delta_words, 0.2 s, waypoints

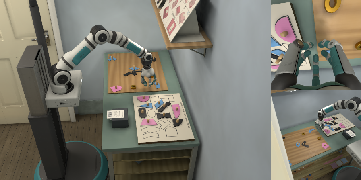R 90 1266 1765, 9 100 2, 82 -8 56, 33, tips 0 -25 147, 24 -8 147, 14 20 147, -14 20 146, -23 -8 147. Base. Camera 1353, 0 60 80, 100 1 0

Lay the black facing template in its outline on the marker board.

R left 24 up 1 away 49 cw 1 open 1t500500500i499500500m500500500r500500500l500500500
